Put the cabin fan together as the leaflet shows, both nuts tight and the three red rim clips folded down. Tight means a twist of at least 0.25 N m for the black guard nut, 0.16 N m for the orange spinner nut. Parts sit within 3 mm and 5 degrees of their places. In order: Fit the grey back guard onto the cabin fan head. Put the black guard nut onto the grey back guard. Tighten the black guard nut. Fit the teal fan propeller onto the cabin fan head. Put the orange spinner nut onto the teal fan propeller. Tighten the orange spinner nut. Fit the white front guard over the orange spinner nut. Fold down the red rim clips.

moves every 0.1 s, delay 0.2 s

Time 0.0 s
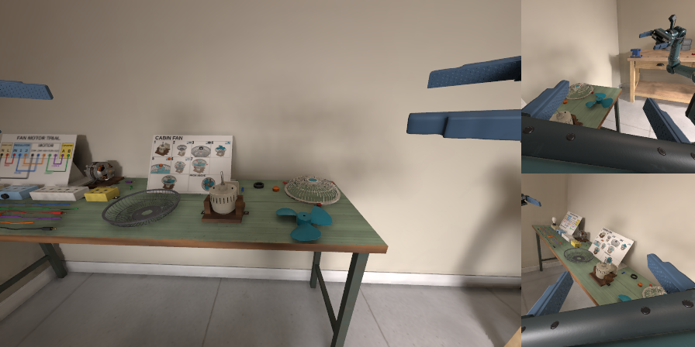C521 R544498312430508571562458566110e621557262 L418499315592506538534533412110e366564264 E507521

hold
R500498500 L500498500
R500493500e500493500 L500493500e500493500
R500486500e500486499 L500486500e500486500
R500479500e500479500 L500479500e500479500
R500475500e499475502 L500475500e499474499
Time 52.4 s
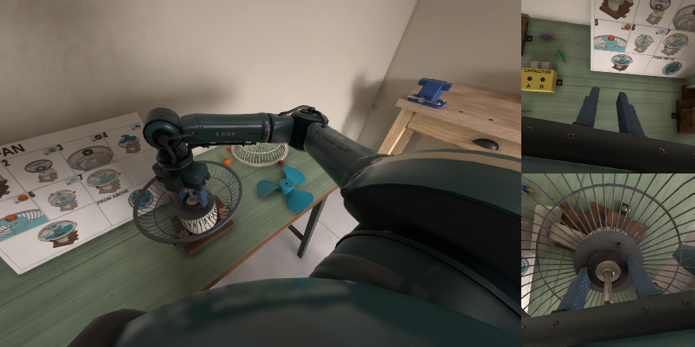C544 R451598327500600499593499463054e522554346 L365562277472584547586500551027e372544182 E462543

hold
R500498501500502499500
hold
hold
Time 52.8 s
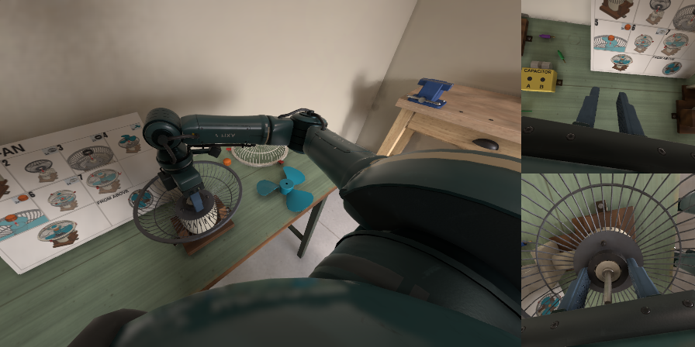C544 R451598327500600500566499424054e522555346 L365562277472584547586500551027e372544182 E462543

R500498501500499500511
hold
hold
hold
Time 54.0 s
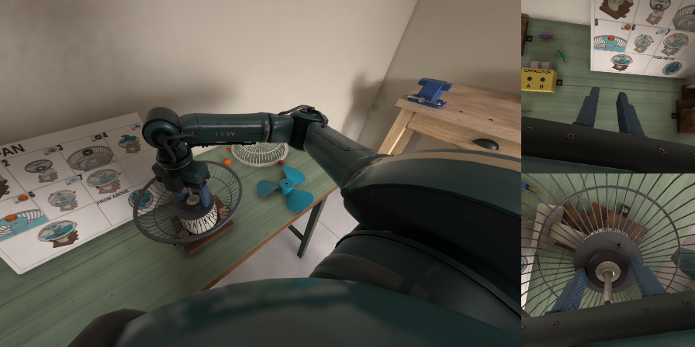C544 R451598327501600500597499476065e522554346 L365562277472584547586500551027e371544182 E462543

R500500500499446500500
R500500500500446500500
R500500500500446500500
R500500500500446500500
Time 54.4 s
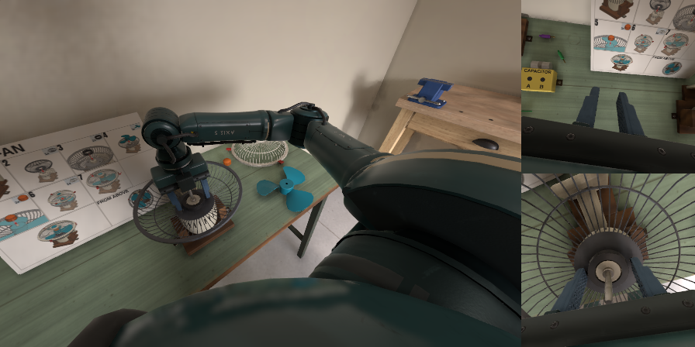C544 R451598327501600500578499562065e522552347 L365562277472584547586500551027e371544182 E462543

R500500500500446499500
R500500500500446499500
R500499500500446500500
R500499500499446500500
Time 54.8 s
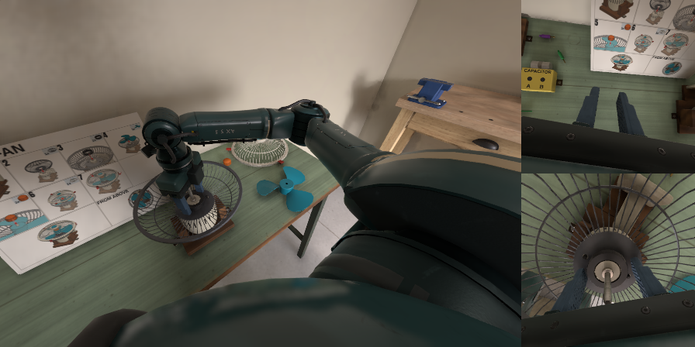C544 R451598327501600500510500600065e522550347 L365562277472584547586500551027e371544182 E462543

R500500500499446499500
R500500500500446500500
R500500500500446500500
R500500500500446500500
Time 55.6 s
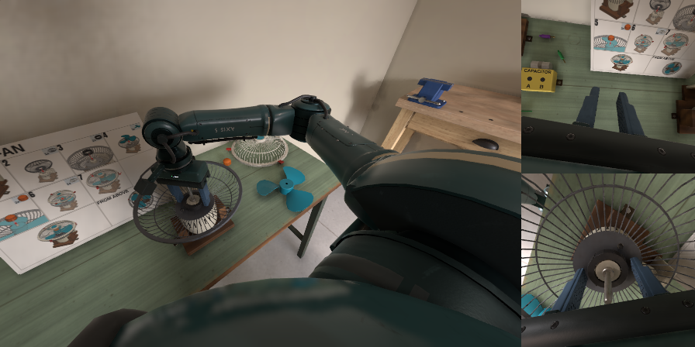C544 R451598327501600500400501506065e523548347 L365562277472584547586500551027e372544182 E462543

R500500500500446500500
R500500500500446499500
R500500500500450499500
R500500500500468500500
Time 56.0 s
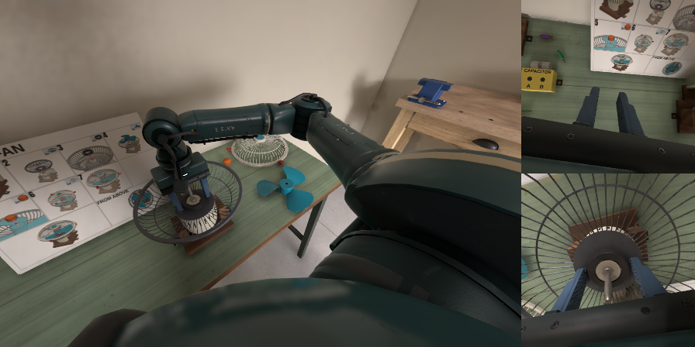C544 R451598327501600500427500432065e523547347 L365562277472584547586500551027e371544182 E462543

hold
hold
R500500500500500500491
hold
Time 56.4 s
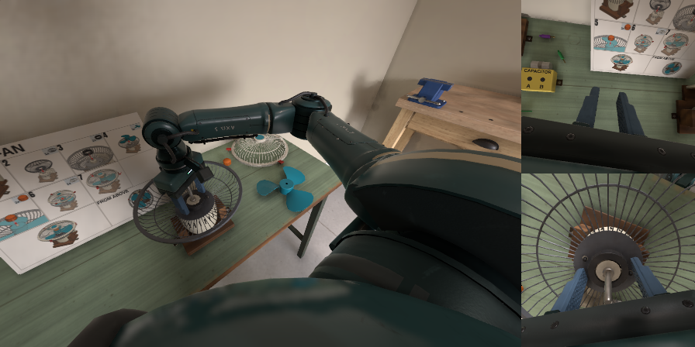C544 R451598327501600500467500406065e523546347 L365562277472584547586500551027e371544182 E462543

hold
R500500500500501500491
hold
hold
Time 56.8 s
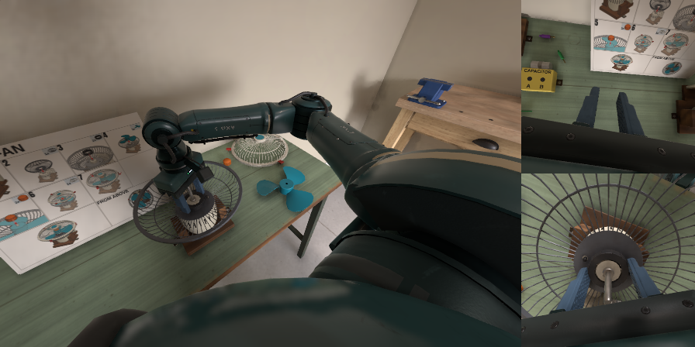C544 R451598327501600500467500405056e523546347 L365562277472584547586500551027e371544182 E462543

R500500501500503500500
R500500501500522500491e499497500
R500500501500543500500
R500500501500552500500
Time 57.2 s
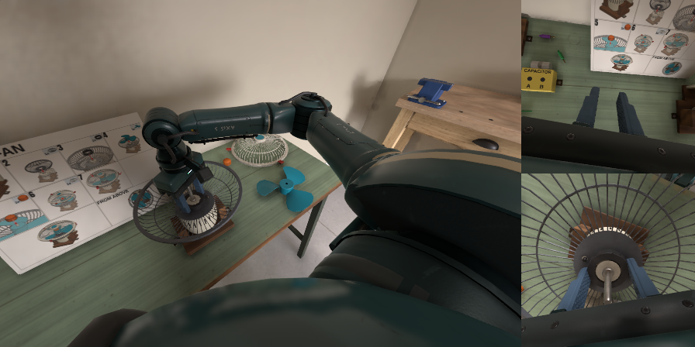C544 R451598327501600500465500406054e523546347 L365562277472584547586500551027e371544182 E462543

R500500501500554500500
R500500501500555500500
R500500501500555501500
R500500501501555501500
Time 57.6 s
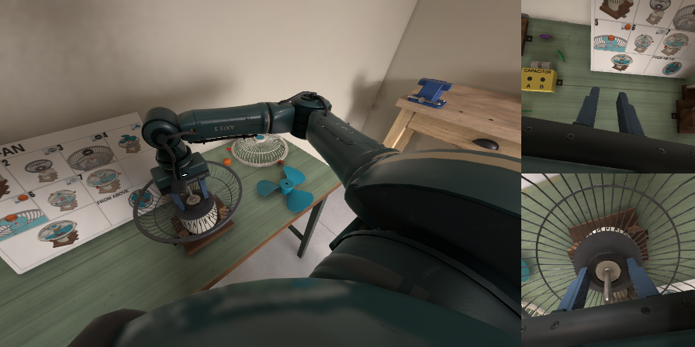C544 R451598327501600500413501450054e522546347 L365562277472584547586500551027e372544182 E462543

R500500501501555501500
R500500501500554501500
R500500501500554501500
R500499501501555501500
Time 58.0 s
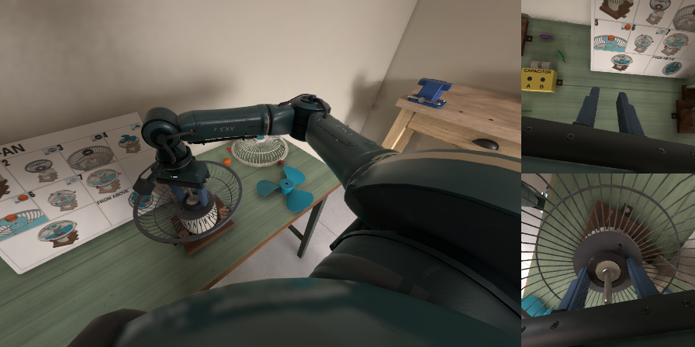C544 R451598327501600500404502529054e522548347 L365562277472584547586500551027e372544182 E462543

R500499501501555501500
R500499501501555501500
R500499501501554500500
R500499501501554500500
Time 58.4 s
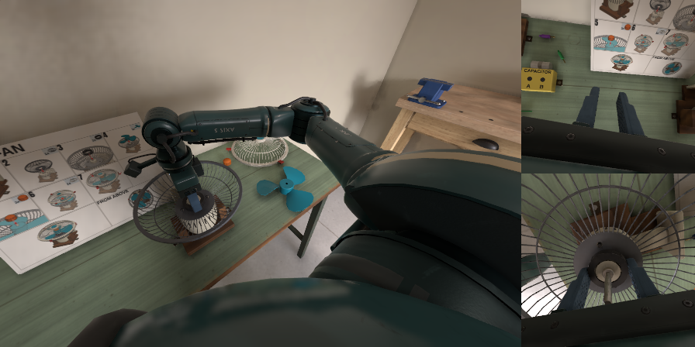C544 R451598327501600499454502589054e522549347 L365562277472584547586500551027e372544182 E462543

R500499501502554500500e500499500
R500499501502554500500
R500499501502554500500
R500499501502554500500
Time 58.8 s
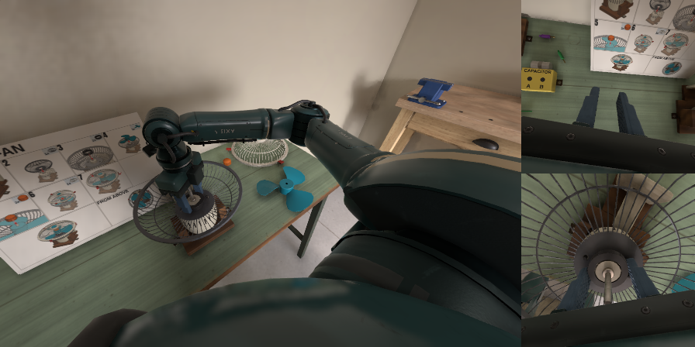C544 R451598327501600498532501595054e522551347 L365562277472584547586500551027e372544182 E462543

R500499501502554500500
R500499501501554499500
R500499501501554499500
R500499501501554499500
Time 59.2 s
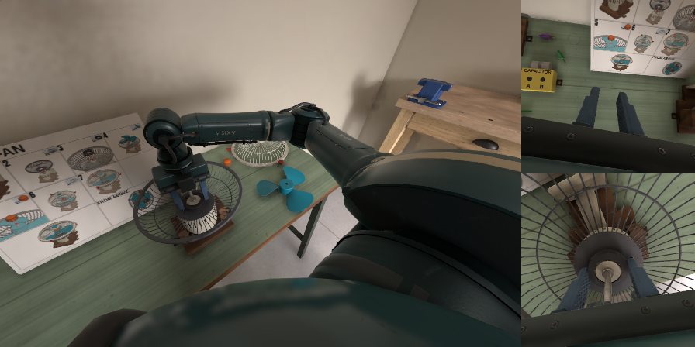C544 R451598327500600499586500551054e523552346 L365562277472584547586500551027e372544182 E462543

R500499501501554499500
R500499501501554499500
R500499501500551499500
R500499501500532500500
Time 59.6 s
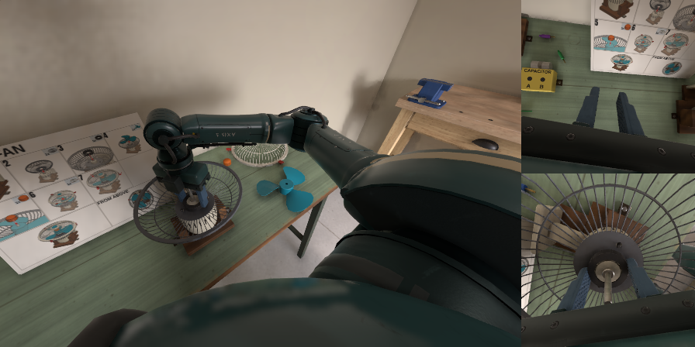C544 R451598327500600499593499464054e522555346 L365562277472584547586500551027e372544182 E462543

hold
R500498501500502499500
hold
hold
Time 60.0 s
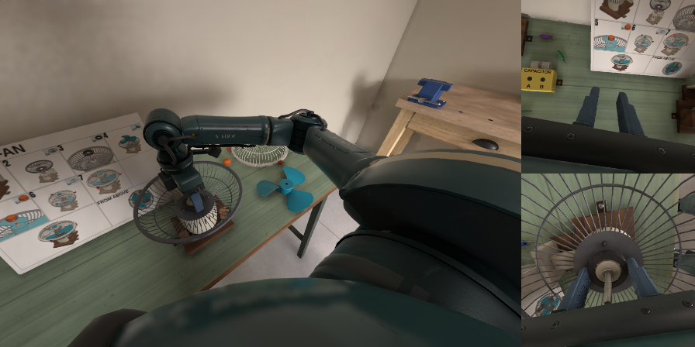C544 R451598327501600500566499425054e522556346 L365562277472584547586500551027e372544182 E462543

R500498501500500500511
hold
R500499500
R500501499500499499500
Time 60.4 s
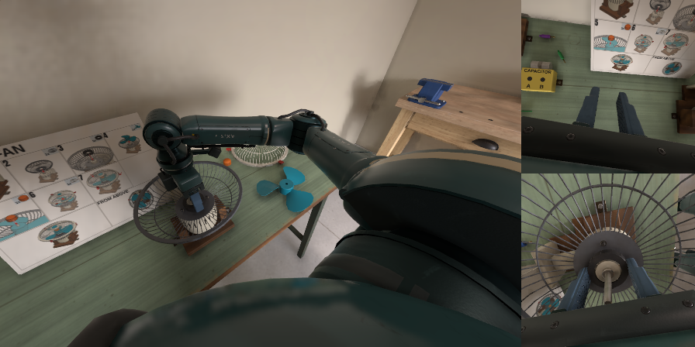C544 R451598327500600500565500424057e522556346 L365562277472584547586500551027e372544182 E462543

R500501499500495499500
R500500500500477500500
R500500500500458500500
R501500500500448499500
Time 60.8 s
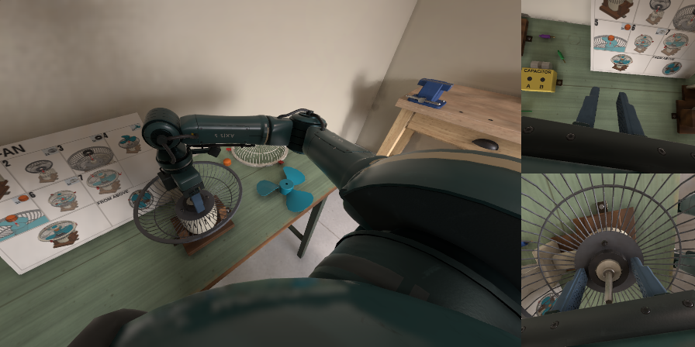C544 R451598327501600500567499426065e522556346 L365562277472584547586500551027e372544182 E462543

R500500500500446499500
R500500500499446500500
R500500500499446500500
R500500500500446500500
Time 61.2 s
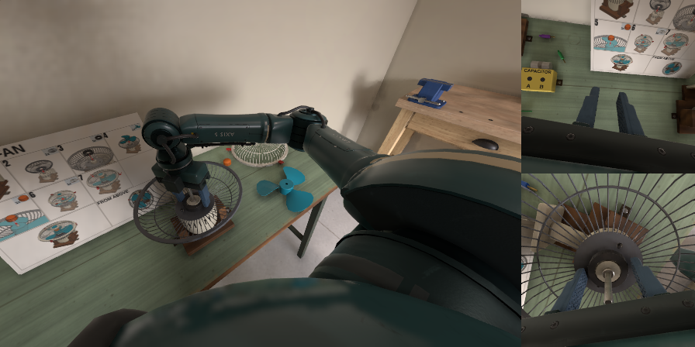C544 R451598327501600500599499487065e522554346 L365562277472584547586500551027e372544182 E462543

R500500500500446500500
R500500500500446500500
R500500500500446500500
R500500500500446500500
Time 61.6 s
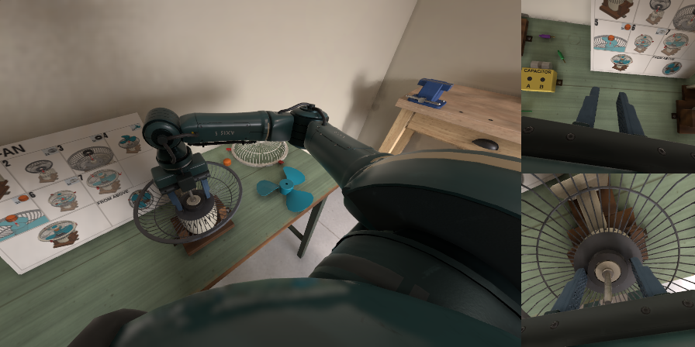C544 R451598327501600500578500562065e522552347 L365562277472584547586500551027e372544182 E462543

R500500500500446500500
R500500500500446499500
R500500500500446499500
R500499500500446500500
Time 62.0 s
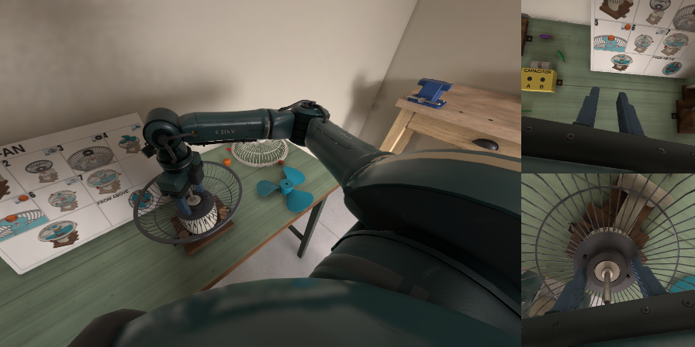C544 R451598327501600500519500598065e523551347 L365562277472584547586500551027e372544182 E462543

R500499500500446500500
R500500500500446500500
R500501500499446499500
R500500500500446499500
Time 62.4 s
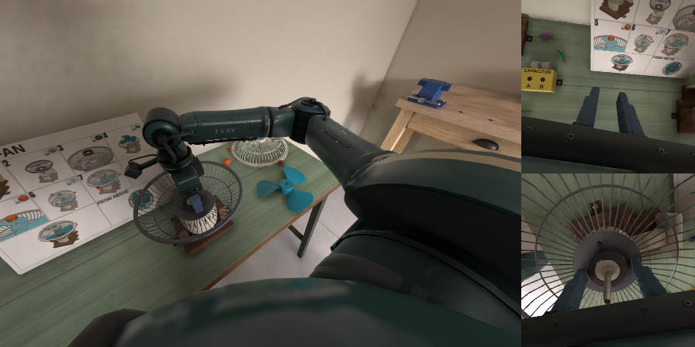C544 R451598327501600500442500582065e523549347 L365562277472584547586500551027e372544182 E462543

R500500500500446500500
R500500500500446500500
R500500500500446499500
R500499500500446499500
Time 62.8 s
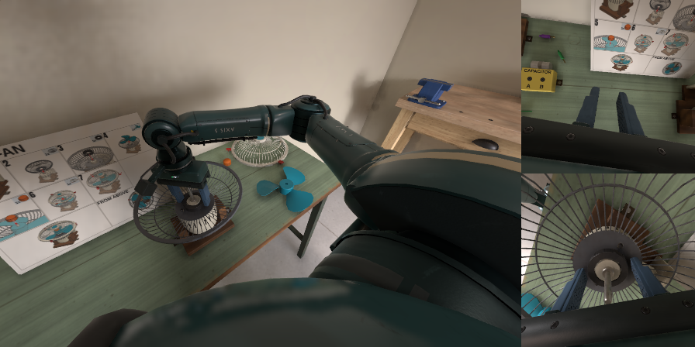C544 R451598327501600500401501515065e523548347 L365562277472584547586500551027e372544182 E462543

R500500500499446500500
R500500500499446500500
R500500500500450499500
R500500500500468500500
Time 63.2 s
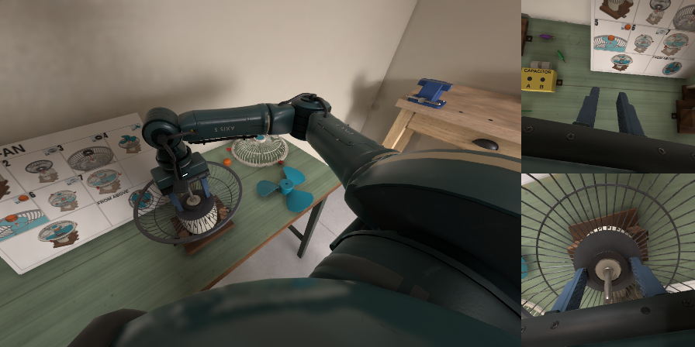C544 R451598327501600500427500431065e523547347 L365562277472584547586500551027e372544182 E462543

R500500500500488500500
R500500500
R500500500500500500491
hold
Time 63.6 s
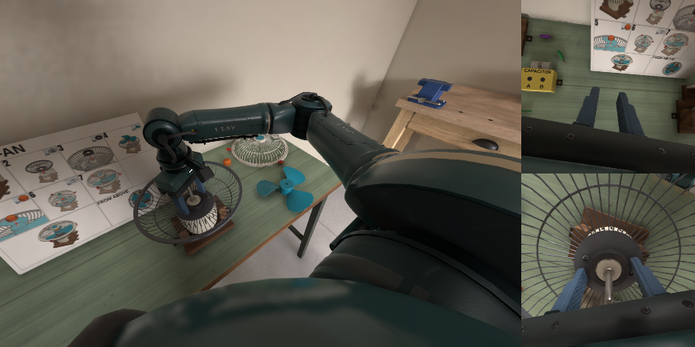C544 R451598327501600499468500405065e523547347 L365562277472584547586500551027e372544182 E462543

hold
R500500500500501500491
hold
hold
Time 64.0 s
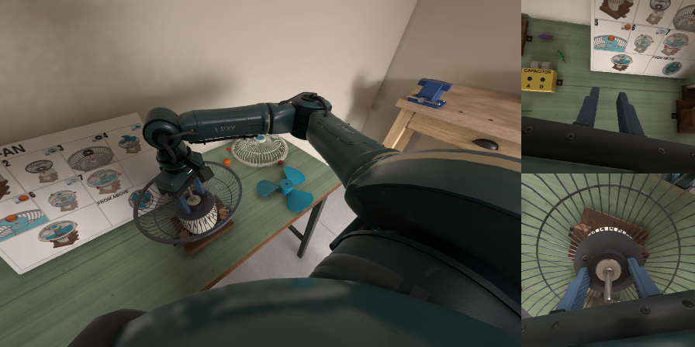C544 R451598327501600499468500405056e523547347 L365562277472584547586500551027e372544182 E462543

R500500501501503500500
R500500501501521500491
R500500501501541500500e499498500
R500500501501550500500
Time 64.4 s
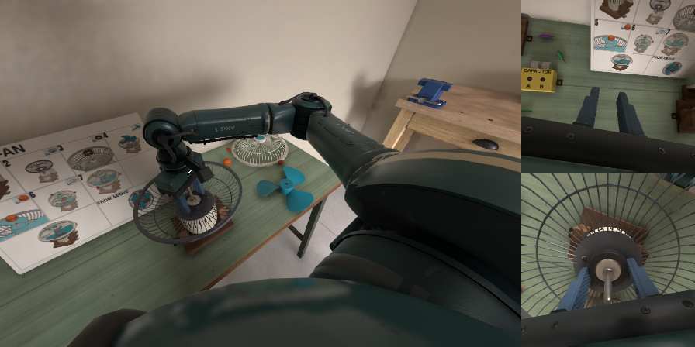C544 R451598327501600499467500406054e523547347 L365562277472584547586500551027e372544182 E462543

R500500501501551500500
R500500501501551500500
R500500501501552500500
R500500501501552500500
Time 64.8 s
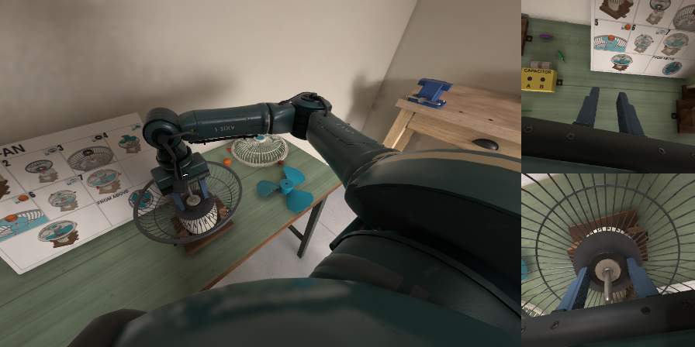C544 R451598327501600499415500447054e523547347 L365562277472584547586500551027e372544182 E462543

R500500501501551500500
R500499501501551500500
R500499501501552500500
R500499501501552500500
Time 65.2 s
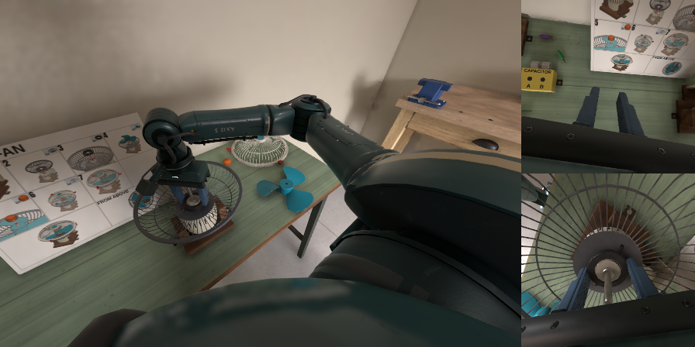C544 R451598327501600499402501521054e523548347 L365562277472584547586500551027e371544182 E462543

R500499501501551500500
R500499501501551500500
R500499501501552501500e500499500
R500499501501552501500
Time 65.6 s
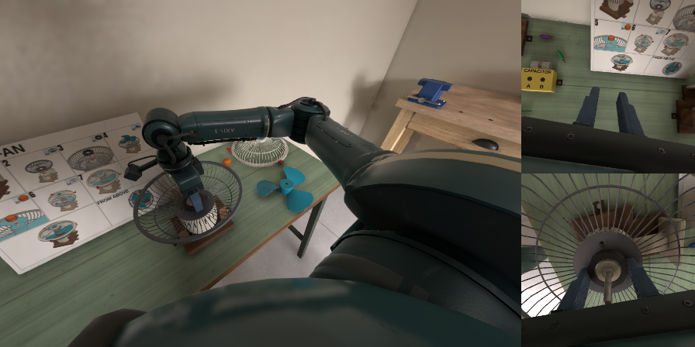C544 R451598327501600499444501583054e522549347 L365562277472584547586500551027e372544182 E462543

R500499501501552500500
R500499501501551500500
R500499501501551500500
R500499501501552500500
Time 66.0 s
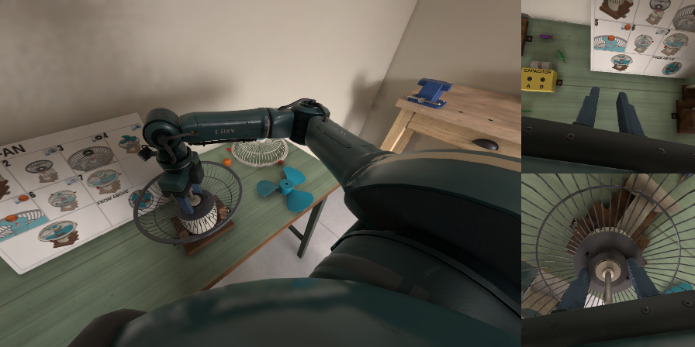C544 R451598327501600499518501598054e522550347 L365562277472584547586500551027e372544182 E462543

R500499501501552500500
R500499501501551500500
R500499501501551500500
R500499501501552500500
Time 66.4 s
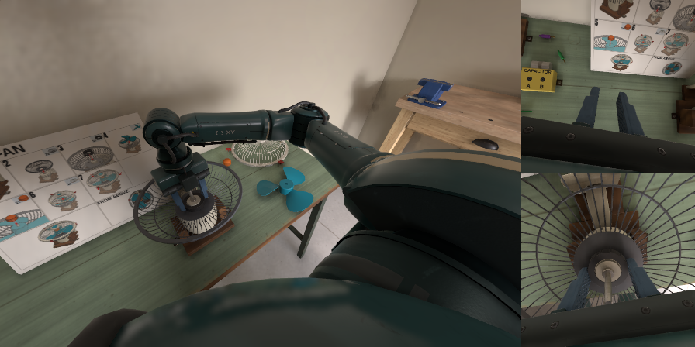C544 R451598327501600499581500558054e522552347 L365562277472584547586500551027e372544182 E462543

R500499501501548500500
R500499501501530500500
R500499500501512500500
hold
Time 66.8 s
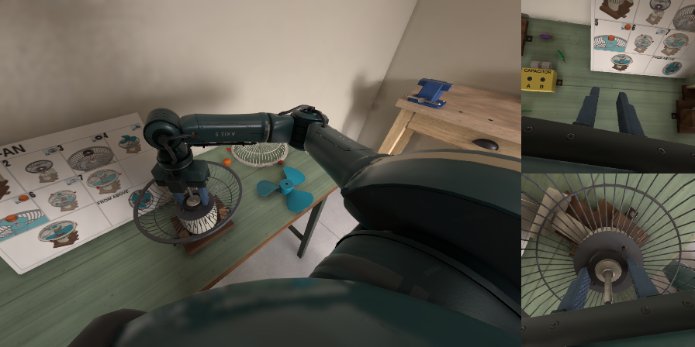C544 R451598327501600499600499496054e522554346 L365562277472584547586500551027e372544182 E462543

R500499500500501500500
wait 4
R500498500
hold
hold
R500498500500505500500
R500498500500509500500
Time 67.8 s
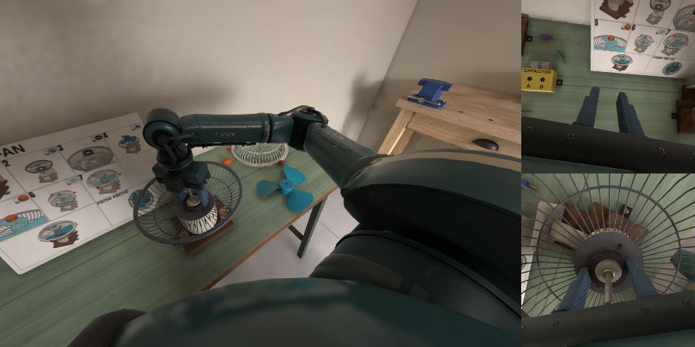C544 R451598327501600500598499479053e522554346 L365562277472584547586500551027e372544181 E462543

hold
R500498500500504500500
hold
hold
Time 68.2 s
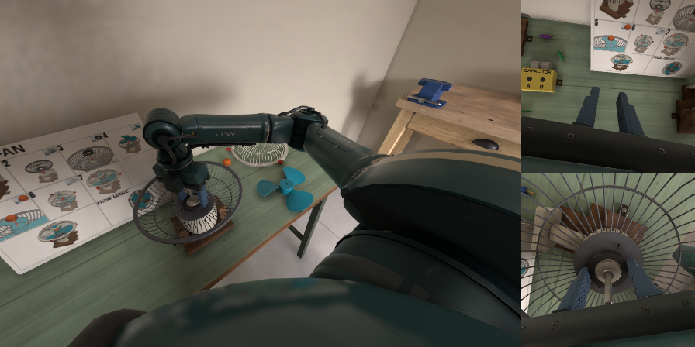C544 R451598327501600500596499473053e522554346 L365562277472584547586500551027e372544181 E462543

hold
R500498500500502500516
hold
R500499499
hold
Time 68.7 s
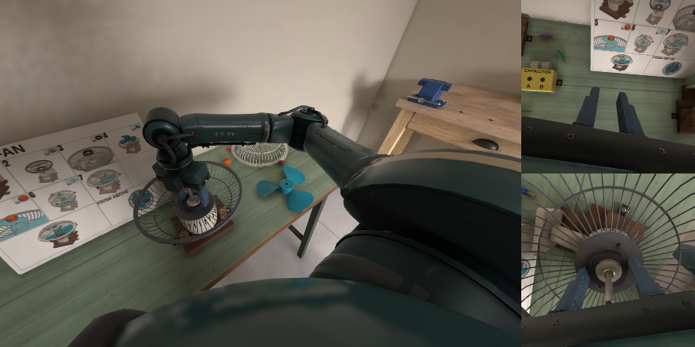C544 R451598327501600500596499471063e522554346 L365562277472584547586500551027e372544182 E462543

R500499500
R500489500501497501500
R500476500503493502500
R500465501504489503500e502474504
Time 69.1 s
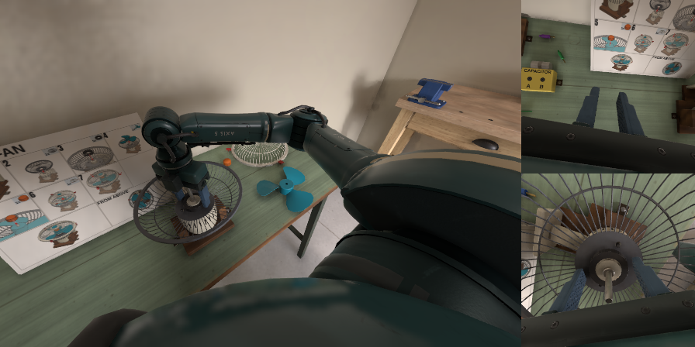C544 R451597327501600500596499471069e522554346 L365562277472584547586500551027e372544182 E462543

R503459503505487504500e507466505
R515461508505486504500e520472505
R528469514506485504500e535483506
R538487520506485504500
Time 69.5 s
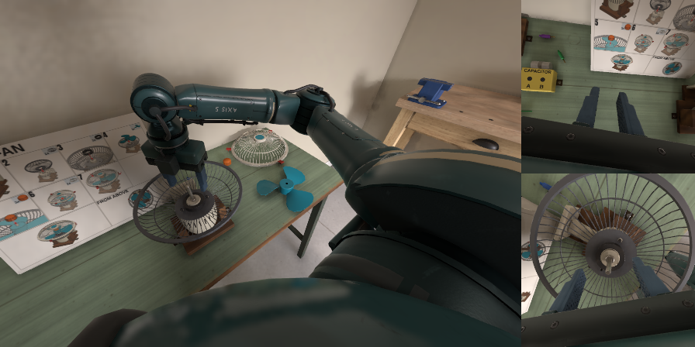C544 R451583328496600505599505485069e523543348 L365562277472584547586500551027e372544182 E462543

R544504523507485504500
R546512524507485504500
R546514524508485503500
R546515524508485502500
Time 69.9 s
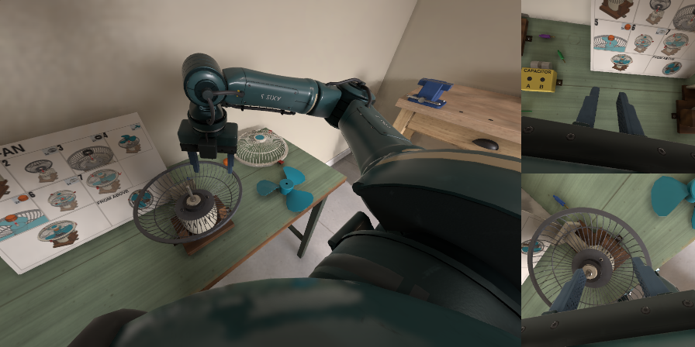C544 R466577335487598512599512508069e543541349 L365562277472584547586500551027e372544182 E462543

R546514524508485502500
R546514524509485502500
R546514524510485502500
R546514523509486501500
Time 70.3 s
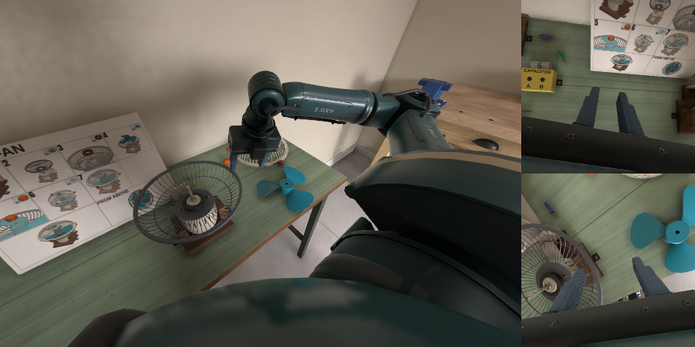C544 R489584347478595521593514534069e571543341 L365562277472584547586500551027e372544182 E462543

R546514523509486501500
R545515523510486501500
R542518523510486501500
R531523519509488500500e519492472
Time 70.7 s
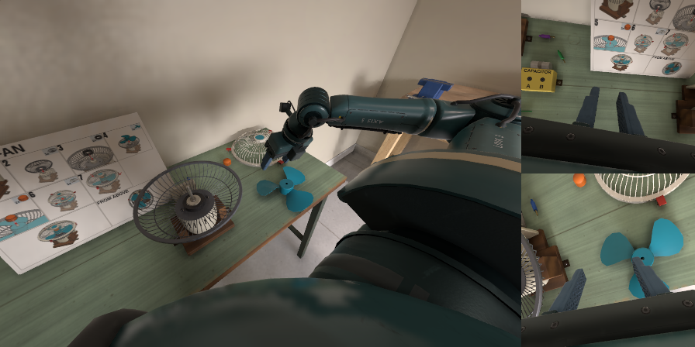C544 R509590356470591529583510555069e595539323 L365562277472584547586500551027e372544182 E462543

R520526515508490500500
R508525510507492500500
R501522505505494500500
R498513502
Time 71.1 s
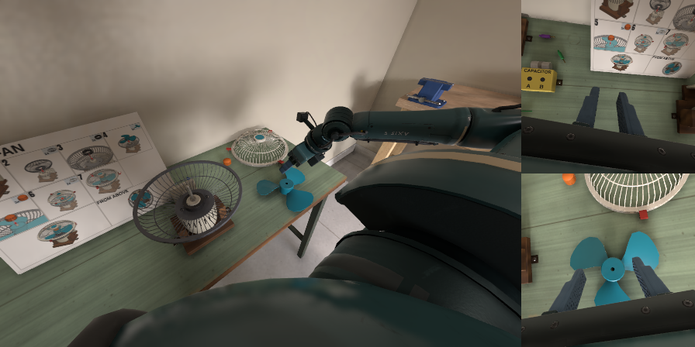C544 R520598363464587534573503568069e604535310 L365562277472584547586500551027e371544182 E462543

R499504500501499500500
hold
hold
R497509500
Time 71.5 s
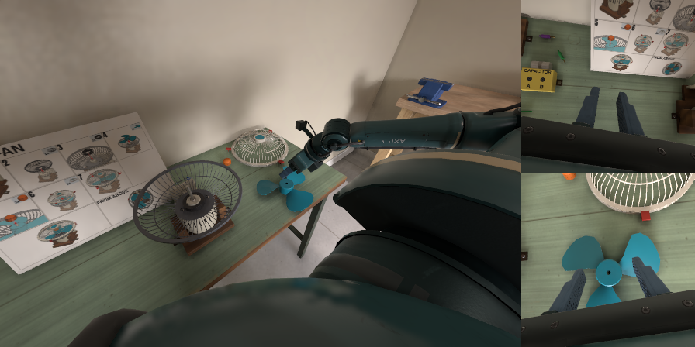C544 R520604365462585536569500572069e604535310 L365562277472584547586500551027e372544182 E462543

R495518499
R496525499500499499500
R497527499
R498525500500499500500
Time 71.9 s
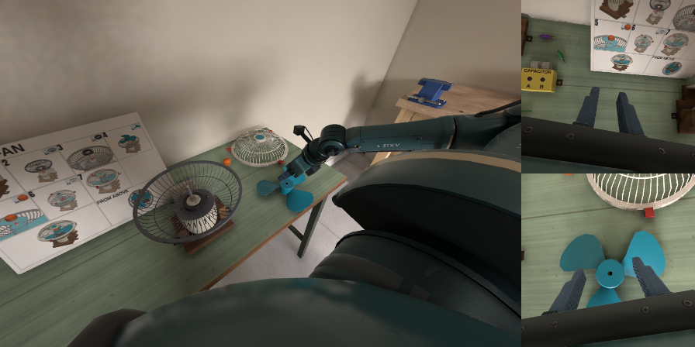C544 R519609364463586536569500572069e603535312 L365562277472584547586500551027e372544182 E462543

R499520500
R500514500
R500509500
R500505500
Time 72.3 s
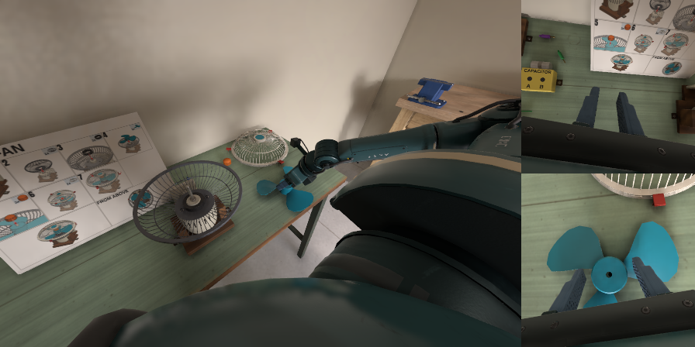C544 R519619364462586535568500573069e600538316 L365562277472584547586500551027e371544182 E462543

hold
hold
R500499500500500499470
hold
